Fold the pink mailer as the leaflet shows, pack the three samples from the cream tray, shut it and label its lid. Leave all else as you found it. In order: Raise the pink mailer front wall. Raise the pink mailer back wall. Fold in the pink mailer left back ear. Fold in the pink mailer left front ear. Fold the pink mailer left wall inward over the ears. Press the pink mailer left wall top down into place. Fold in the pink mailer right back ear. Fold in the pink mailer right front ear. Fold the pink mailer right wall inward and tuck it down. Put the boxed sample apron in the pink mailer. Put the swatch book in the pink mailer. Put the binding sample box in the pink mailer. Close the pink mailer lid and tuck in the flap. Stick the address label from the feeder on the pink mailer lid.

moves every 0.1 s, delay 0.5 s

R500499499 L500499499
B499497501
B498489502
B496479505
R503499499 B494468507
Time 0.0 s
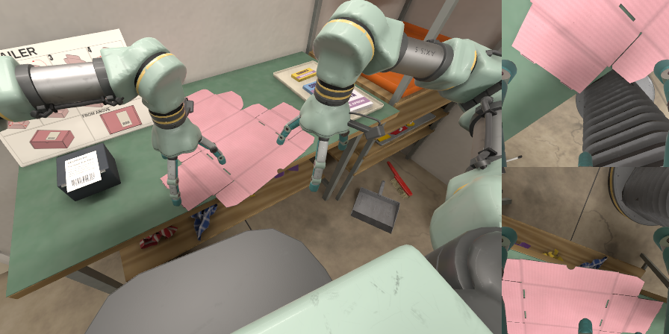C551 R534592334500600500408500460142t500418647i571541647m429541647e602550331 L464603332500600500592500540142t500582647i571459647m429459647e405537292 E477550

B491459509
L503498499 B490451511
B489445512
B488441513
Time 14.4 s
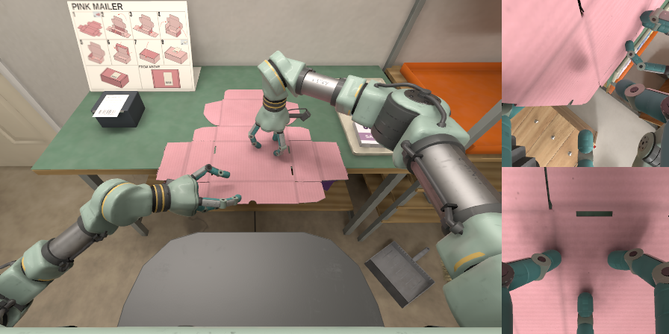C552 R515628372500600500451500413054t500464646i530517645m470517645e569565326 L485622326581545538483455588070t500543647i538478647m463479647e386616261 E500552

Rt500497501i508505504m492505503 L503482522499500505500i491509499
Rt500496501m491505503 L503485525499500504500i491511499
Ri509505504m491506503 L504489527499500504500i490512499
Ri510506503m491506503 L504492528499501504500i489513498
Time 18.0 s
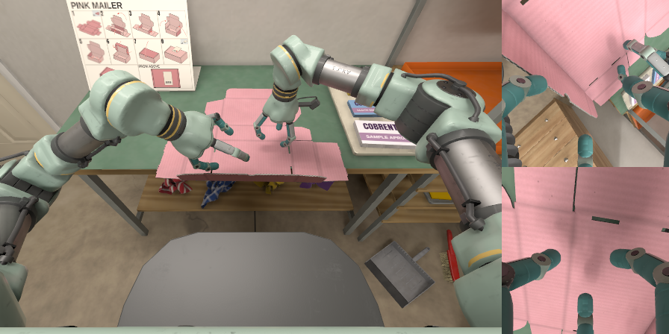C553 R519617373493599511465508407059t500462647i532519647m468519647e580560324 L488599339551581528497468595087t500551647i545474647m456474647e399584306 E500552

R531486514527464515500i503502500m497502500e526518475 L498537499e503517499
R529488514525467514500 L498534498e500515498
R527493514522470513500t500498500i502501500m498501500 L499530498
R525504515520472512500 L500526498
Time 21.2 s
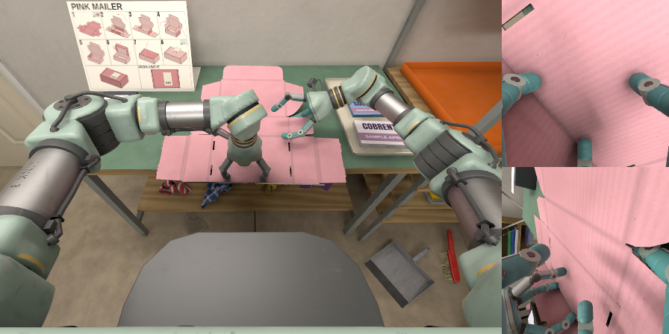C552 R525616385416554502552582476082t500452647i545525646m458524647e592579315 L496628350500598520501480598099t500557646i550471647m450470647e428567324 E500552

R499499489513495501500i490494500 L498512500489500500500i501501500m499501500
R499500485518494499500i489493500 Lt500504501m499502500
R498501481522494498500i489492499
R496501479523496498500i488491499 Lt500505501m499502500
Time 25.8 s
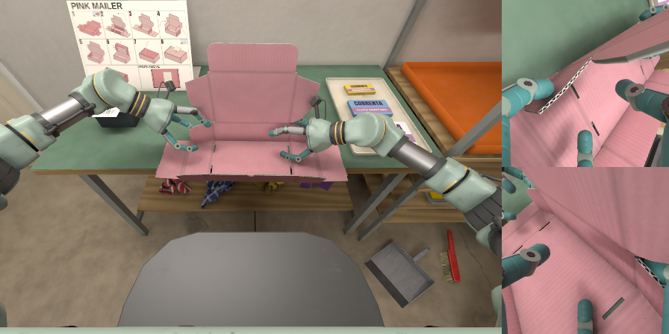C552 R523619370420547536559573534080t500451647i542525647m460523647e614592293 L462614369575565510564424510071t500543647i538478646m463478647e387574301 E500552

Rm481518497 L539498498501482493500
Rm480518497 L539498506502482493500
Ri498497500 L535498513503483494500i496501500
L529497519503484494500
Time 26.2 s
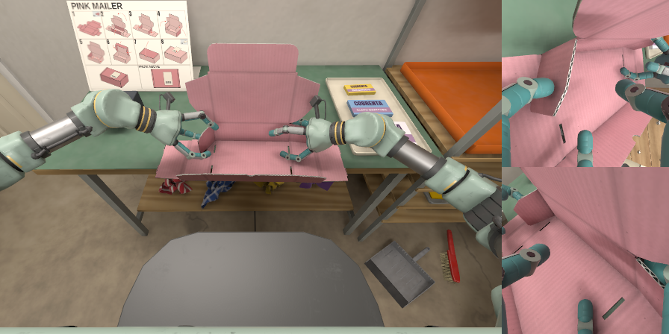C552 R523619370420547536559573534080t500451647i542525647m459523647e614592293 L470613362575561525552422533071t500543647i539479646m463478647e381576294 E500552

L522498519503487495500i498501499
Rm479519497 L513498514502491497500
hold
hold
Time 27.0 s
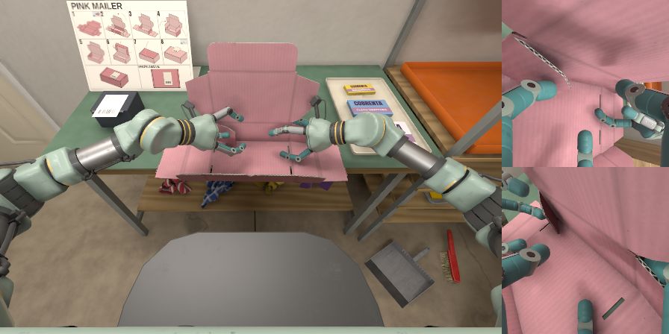C552 R523619370420547536559574534080t500451647i542525647m459523647e614592293 L489612369568550553529415544069t500543647i535479647m463478647e390587298 E500552

Li503500500
Rm477520496 L499501500i503500500
Li503500500
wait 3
Rm476521496 Li502500501
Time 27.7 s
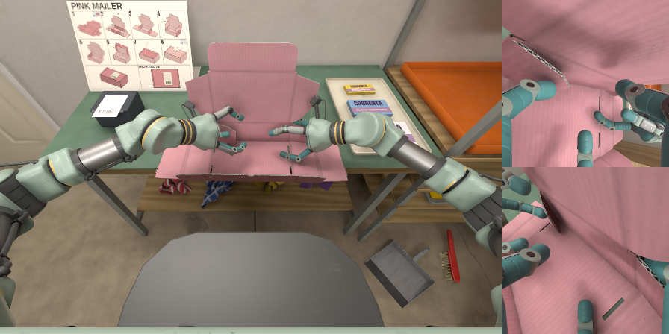C552 R523619370420547536558574534081t500451647i542525647m459524647e614592293 L489612369568550553528415544069t500543647i536479646m463478647e391588298 E500552

Le504510497
Le508519495
Ri497496499 Le511525493
Rm476521495 Le513527492
Li500500499e513526492
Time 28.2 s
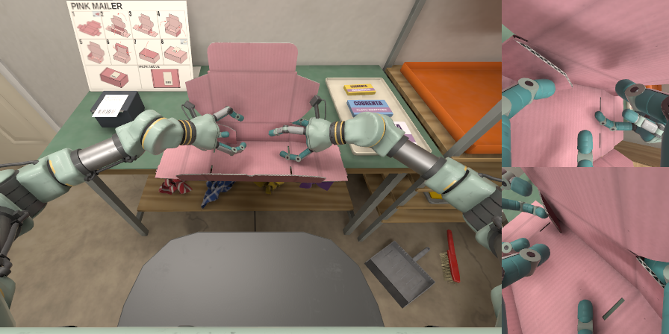C552 R523619370420547536558574534081t500451647i542525647m459524647e614592293 L489613369568550553528415544070t500543647i538479646m463478647e391588298 E500552

Rm475521495 Li499500500
hold
Ri498496500
hold
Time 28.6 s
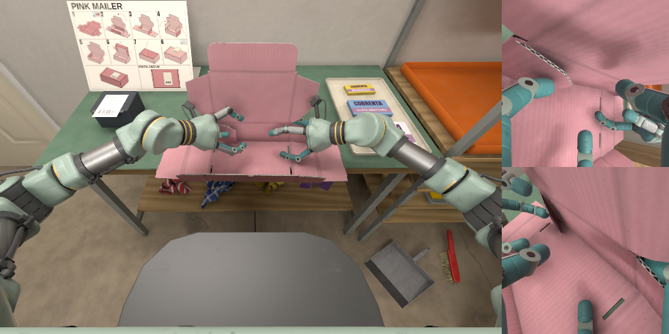C552 R523619370420547536558574534081t500451647i542525647m459524647e614593293 L489613369568550553528415544071t500543647i539479647m463478647e392593297 E500552

Rm475522495
hold
hold
Rm474522495 L486499487498508502500
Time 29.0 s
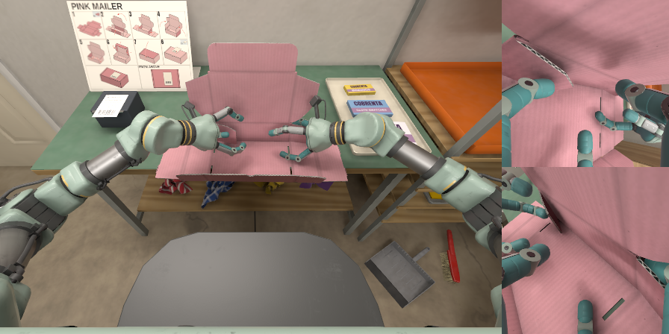C552 R523619370419547536558574534081t500451647i542525646m459524647e614593293 L489613369568550553528415544070t500543647i538478647m463478647e395599295 E500552

Ri497497500 L472499476497515504500
L455497475497518505500
L447495480499518506500
L443491484509518509500
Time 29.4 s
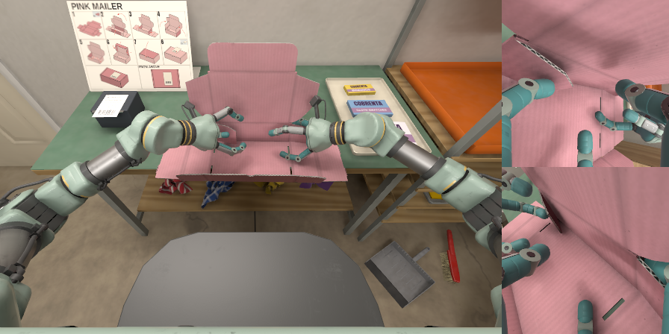C552 R523619370419547536558574534081t500451647i543524646m459524647e614593293 L489613369568550554528415544070t500543647i538478647m463478647e395599295 E500552

L444489483521520514500
L450489480533523519500
L456490477542526522500
Ri496497500m473522495 L461490475547528524500
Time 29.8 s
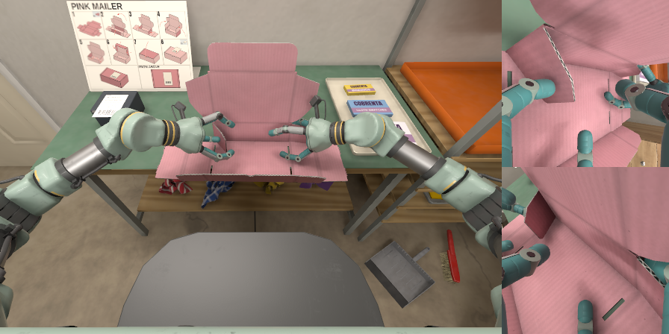C552 R523619370419547536558574534081t500451647i543524647m458524647e614593293 L480613362573555542538417541070t500543647i537478647m463478647e388594292 E500552

L464491473548528524500
Rm473523494 L470494465541524521500
L478499456532519517500
L491504450520512511500
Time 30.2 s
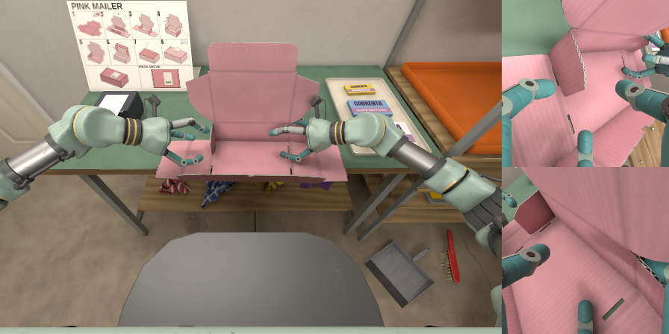C552 R523619370420547536558574534081t500451647i543524647m458524647e614593293 L462610357572557539558419510070t500543647i538478647m463478647e375584282 E500552

L504507451
Ri497496500 L521508466
L533507486
L535504505
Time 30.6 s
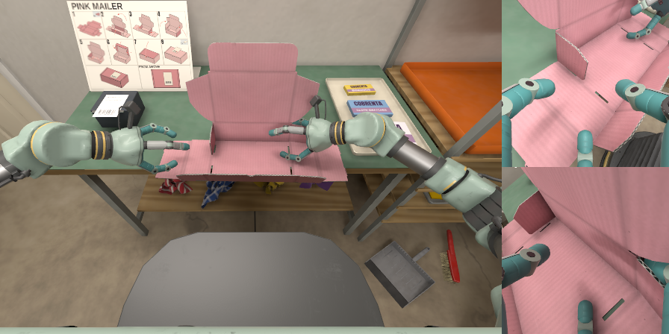C552 R523619370419547536558574534081t500451647i542525647m458524647e614593293 L450608347570554546571446455070t500543647i538478647m463478647e365577268 E500552

L529500517500502500500
Rm473522494 L520496526499507501500
L514493532499513502500
L515492534498517503500
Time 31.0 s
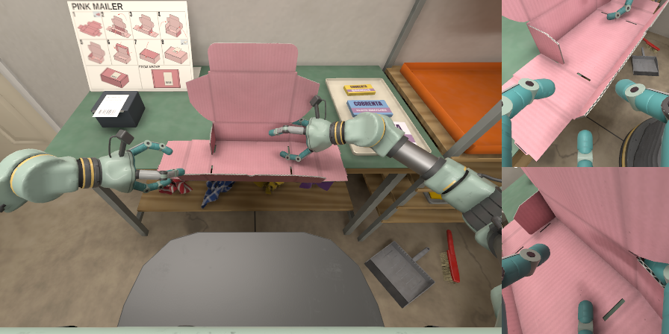C552 R523619370419547536558574534081t500451647i542525647m458525647e614593294 L452610334570553548571458443070t500543647i538478647m463478647e360571257 E500552

L519492532498519503500
L527493525499521503500
L532493517499522504500m501500500
Ri497496499 L536494506500522504500
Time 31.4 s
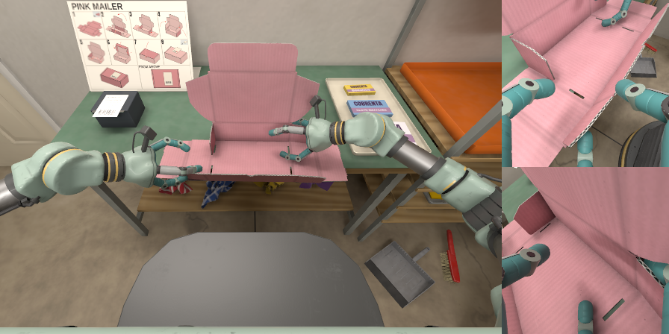C552 R523619370419547536558574534081t500451647i542525647m458524647e614593294 L461611339572554545569458441070t500543647i538478647m463478647e365579266 E500552

Rm473522494 L537496497500521504500
L535498488500520504500
L532501482500520504500
Ri498496500 L526503478500518504500m502502500
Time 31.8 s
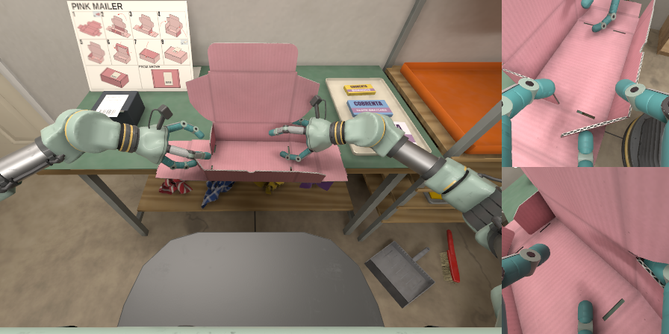C552 R523619370420547536558574534081t500451647i542525647m458524647e614593293 L467609348577557527556459428071t500543647i538478647m462478647e372580280 E500552

Rm472523494 L520504478500516503500
L512503483500511502500
Lm501502499
Ri497497500
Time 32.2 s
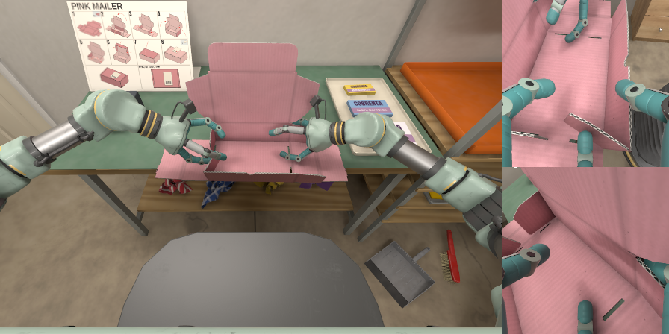C552 R523619370420547536558574534081t500451647i542524646m458524647e614593293 L479608347579561508539461417071t500543647i538478647m462477647e381580293 E500552

hold
hold
L490496512500491498500m499501500
L478494523500483497500
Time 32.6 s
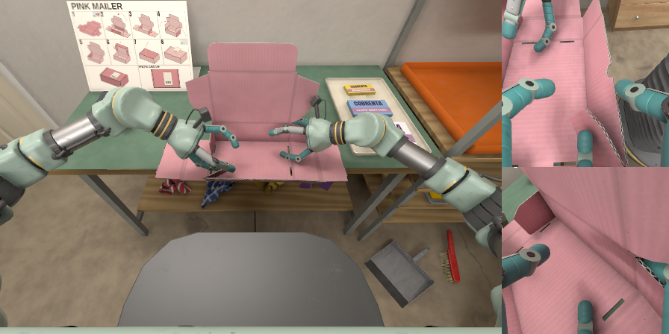C552 R523619370419547536558574534081t500451647i543524646m458524647e614593293 L485609340577564495525462411070t500543647i538478647m463478647e386580298 E500552

Ri497498500 L464493528500479496500
L454494523500480496500m499500501
L446497512499482494500m499499501
L440500502498482492500
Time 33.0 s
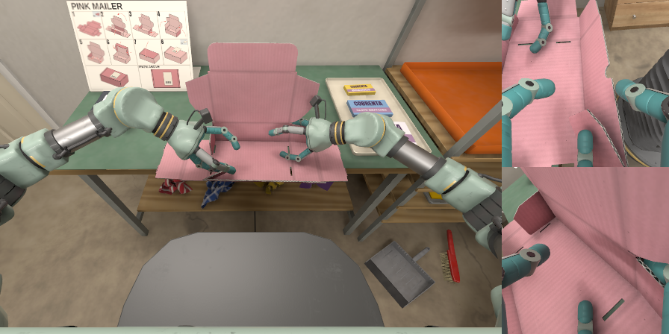C552 R523619370419547536558574534081t500451647i543524647m458524647e614593293 L485610340577564494525462411069t500543647i538478647m464479646e387580299 E500552

L436504490496480489500m500499500
L435507482495478486500
L434509476494476484500
L436510475494475483500
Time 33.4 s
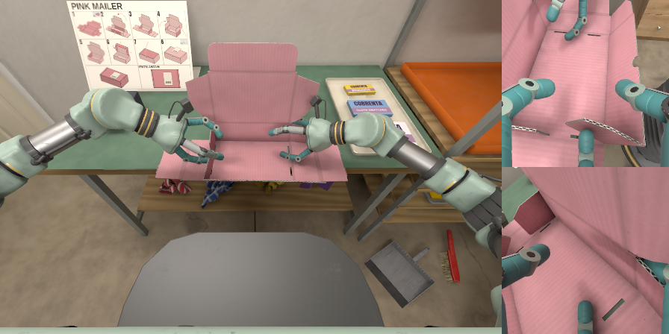C552 R523619370419547536558574534081t500451647i542524647m458524647e614593293 L474608349579561511542460418070t500543647i538478647m463480646e381580293 E500552

Rm472523494 L441515477495477485500
L450523482495480487500
L468534489497486491500
L485539497
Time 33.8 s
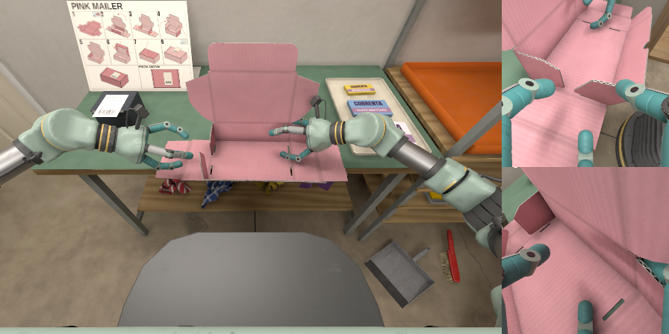C552 R523619370419547536558574534081t500451647i542524647m458524647e614593293 L453609346582551527553450432070t500543647i538478647m463479647e368579274 E500552

L501533508
L510520518
L515508524
L516502525
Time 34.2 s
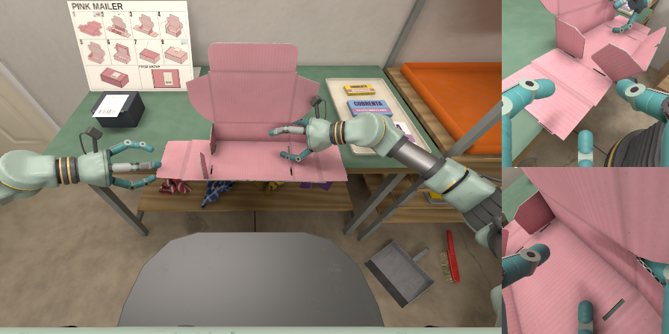C552 R523619370419547537558574534081t500451647i542525647m458525647e614593294 L434614340580539545559437449070t500543647i538478647m463479647e360574252 E500552

L511499518
L506498510
Ri497497499
hold
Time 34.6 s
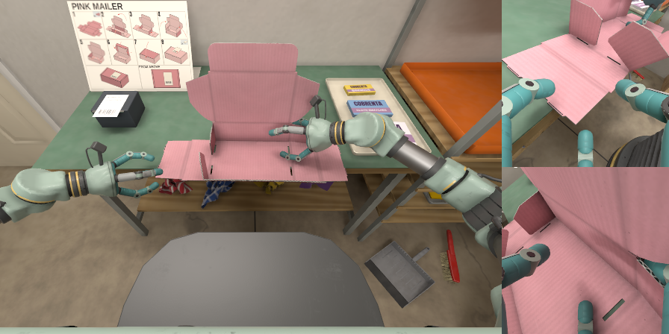C552 R523619370419547536558574534081t500451647i542525647m458524647e614593294 L434624343580537548559435452070t500543647i538478647m463479647e362581251 E500552

hold
L500487503493497498500t500502500i501499500m499499500
L499475506487494495500t500503500i503498500m497498500
Rm471523494 L500466510481491493500t500503500
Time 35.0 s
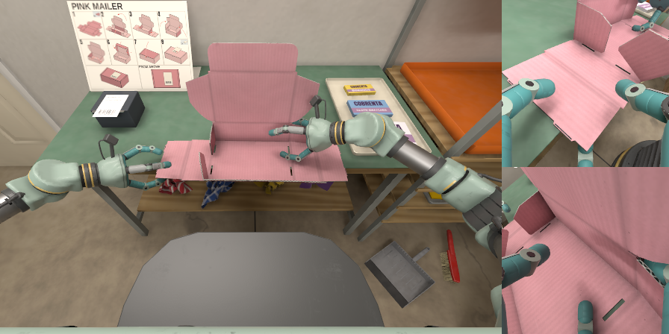C552 R523619370419547536558574534081t500451647i542525647m458524647e614593293 L437625348579537548559435452070t500543647i538478647m463479647e364585257 E500552

Ri497497500 L501464511479490492500t500503500i503498500m497498500
L503467512476489491500t500503500m498499500
L504472512475488491500t500503500i503499500m498499500
L505478512473486491500
L505483511473486491500t500503500i503498500m499500500
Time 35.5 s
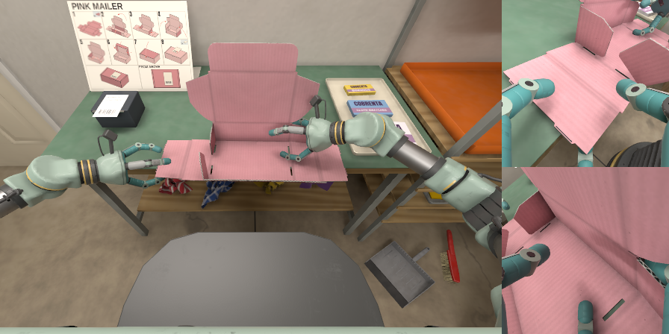C552 R523619370420547536558574534081t500451647i542525646m458524647e614593294 L437622349579538548559431458073t500544647i538478647m462478647e364583258 E500552

L505486510473485491500
L505489509474485491500t500503500i503498500m499500500
L506490508474484491500e503488515
L507492506474483492500t500503500i503499500m499501500e504488516
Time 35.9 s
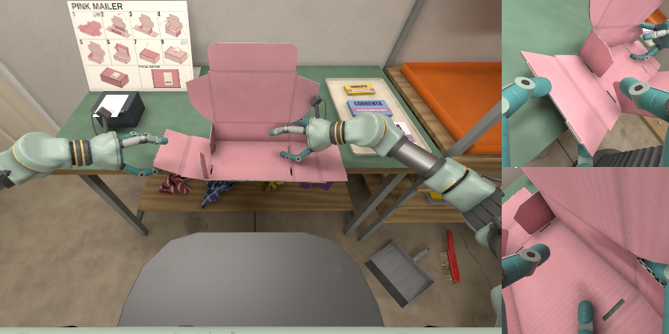C552 R523619370419547536558574534081t500451647i542525646m458525647e614593294 L437611353577543547555418484081t500548647i541476647m456475647e363576262 E500552

L507493505474483492500
Ri497497501 L508495503473482491500t500503500i503498500m497501500
L510498501470479489500
L512500498467476486500t500503500i502498500m496501500
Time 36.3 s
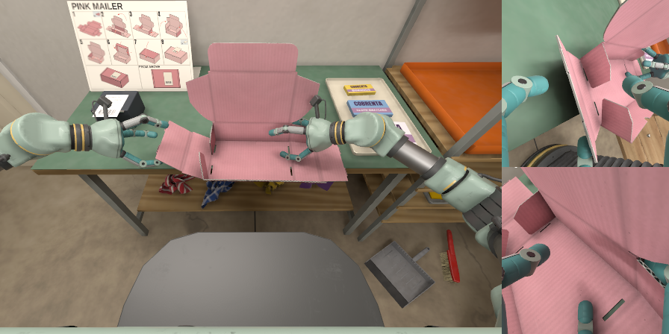C552 R523619370420547536558574534081t500451647i542525646m458525647e614593293 L439607357574549545546413519087t500551647i544475647m454473647e363572267 E500552

L512505494466473482500
Rm472522494 L511508491467472479500t500503500i502499500m496500500
Ri497497499 L512512488468471477500
L513513485468472476500t500503500i503499500m496499500
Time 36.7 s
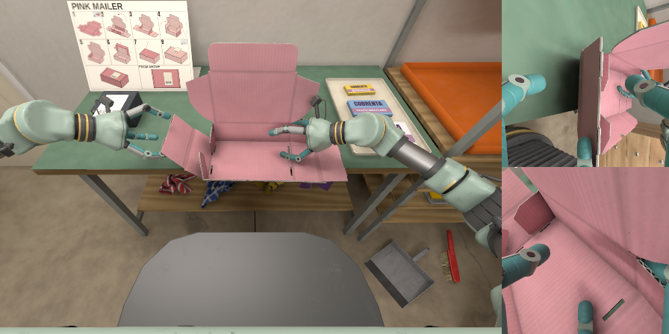C552 R523619370419547536558574534081t500451647i542525647m458525647e614593293 L440605359571555544531420551092t500553647i547473647m453472647e364568272 E500552

Ri498497499 L516514483468471476500t500502500
L518513481468471476500t500502500i503499500m496499499
L522513479468471476500m496499499
L524511477468472476500t500502500i502498500m495498499e502517494
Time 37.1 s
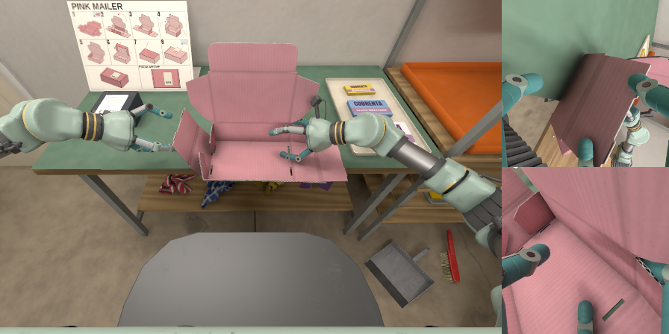C552 R523619370419547537558574534081t500451647i542524647m458524647e614593293 L444606357569558542499442582097t500556647i548472647m451472647e365568273 E500552

L526510477468472476500m496498500e504526493
L526508479468471476500t500503500i502498500m496497500e506531493
Ri497498500 L525506483468471476500m497497500
L523504488469472476500t500501500i500500499m499498500
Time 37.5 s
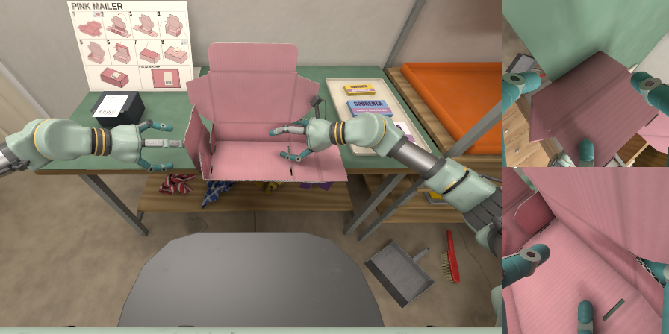C552 R523619370420547537558574534081t500451647i542524647m458524647e614593293 L449611352571555545459480589102t500559647i551471647m448471647e364570271 E500552

L520502493474476480500t500499500m500498500
L516500498480481485500t500496500i498502500m504501501
L511498501487489491500i497502501m505502501
L508496503t500493500i492505501m510505501
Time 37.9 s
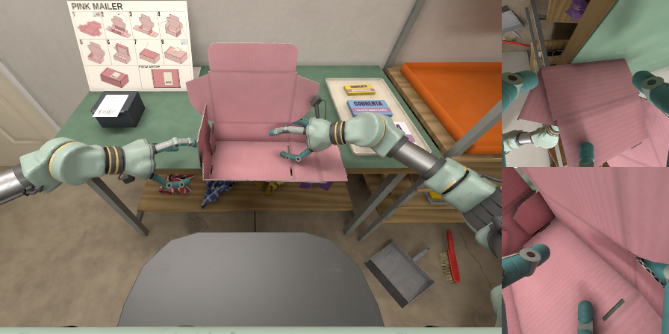C552 R523619370419547536558574534081t500451647i543524647m458524647e614593293 L457615345570552548433524571108t500561647i553469647m445470646e365577268 E500552

L505495504498498499500t500490500i486507500m515508500
L504495504500500501500t500491500
L504495504501500502500t500492500i488506500m513506500
L504495504t500498500i495502500m506502500
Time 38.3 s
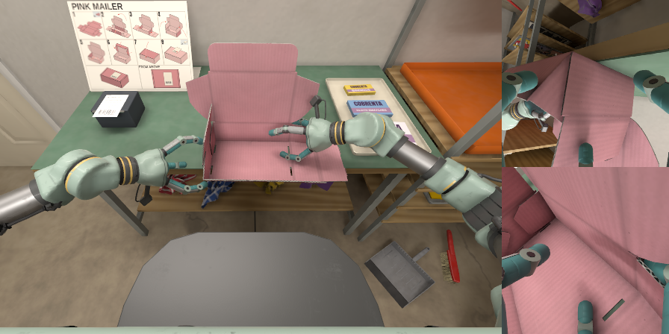C552 R523619370419547537558574534081t500451647i542524647m458524647e614593294 L463616342568551552428558538108t500561647i553469646m444468646e368586268 E500552

L504495505501500503500t500497500i494503500m506502500
L504495505502500503500t500501500i498500500m502499501
L505495506503501504500t500490498i488506497m511504498
L506495507503502505500t500499500i498499499m501499500
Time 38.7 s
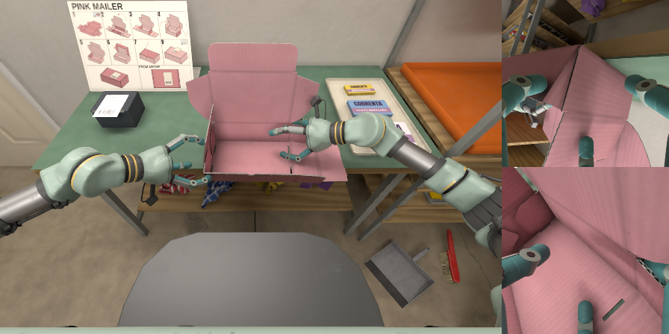C552 R523619370419547537558574534081t500451647i542524647m458524647e614593294 L465615344568551553429563531086t500551647i544475647m455476647e370588270 E500552

L507495508501505510500t500499500m497496500
L509496508499509516500t500501501i499497500m497495501
L511496506497511520500i497497500m496494501
L513496504496511522500t500497500i498497500m500496501
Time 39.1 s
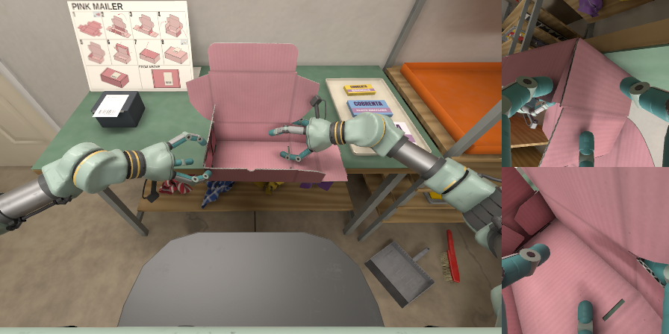C552 R523619370420547537558574534082t500451647i542525647m458525647e614593294 L466614345566552553427560532076t500548647i541478647m461479646e371588272 E500552

L513498502495510523500t500497499i494501500m505500500e523474546
L513499501493509524500t500495499i490504500m509503500
L512500500492508524500t500495499i490505499m509503499
Ri498497500 L510501499492507524500t500495499i490504499m509502499
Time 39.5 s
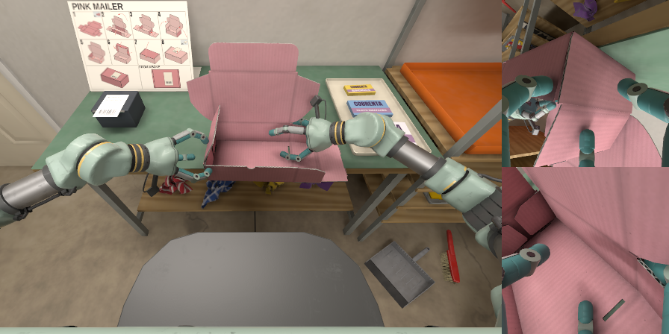C552 R523619371420547537558574534082t500451647i542525647m458525647e614593294 L467613347564558551423553536073t500545647i542479646m463481646e373587277 E500552

L509501498493505525500t500495500i491503499m508501499
L508502498494503525500t500496500m508501500
L507503498491502523500t500496500i492502499
L505505499487501521500t500496499i493503499m507501499
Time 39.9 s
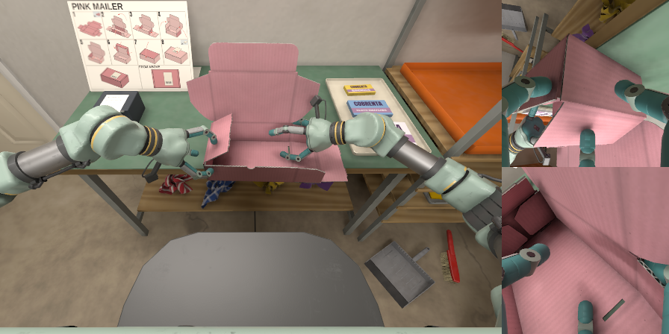C552 R523619370420547537558574534082t500451647i542525647m458525647e614593294 L470612348553574541417535543068t500541646i540478646m464483646e379579291 E500552

Ri497497499 L504506500483500520500t500496499i493503499m507502499
L503507500481499519500t500496500i493503500
L502510499480501516500t500503502i500499502m496495502
L502513499480504513500t500503502i501498502m498496502
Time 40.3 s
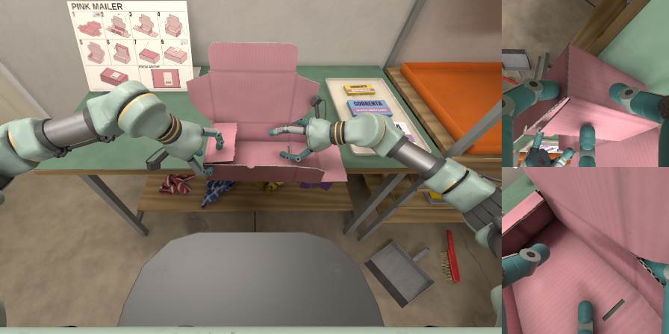C552 R523619370420547537558574534082t500451647i543525647m458524647e614593293 L473613347533589531413516546055t500535646i534482646m471486645e388570304 E500552

L500517498484505509500t500499500i498500499m502499500
Ri498498500m472522494 L499518497489505505500t500497500i499500500m499499501
L498519496t500497499i494503498m504502499
L497519495498502500500t500496499i493504499m506504499
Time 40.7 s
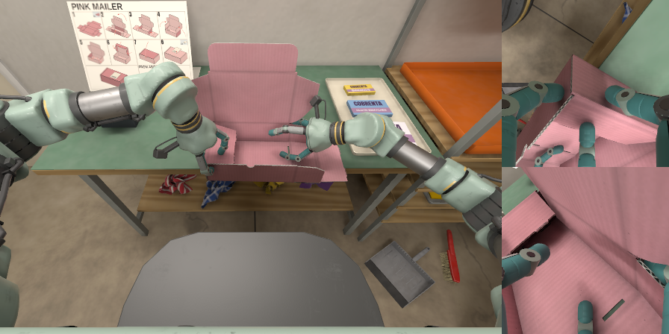C552 R523619370419547537558574534081t500451647i542524646m458524647e614593293 L474615347512598516411504546045t500531645i529485645m474488645e401561314 E500552

L496518494502501498500i493504498
L495515494506500497500t500496499m506504498
Ri498498501 L494510493509499495500t500494499i494503498m507504498
L493505493512498494500t500494499i494504499m507505498
